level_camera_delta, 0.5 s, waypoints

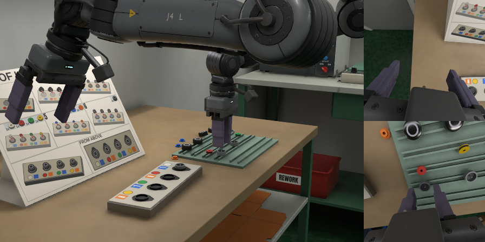R 106 374 1276, 0 100 0, 49 0 87, 36. L -250 202 852, -43 90 11, 58 18 80, 94. Base. Camera 430, 0 24 97, 100 0 0

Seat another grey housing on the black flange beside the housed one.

R500521501499500500500 L500500500500500500500 B500500500
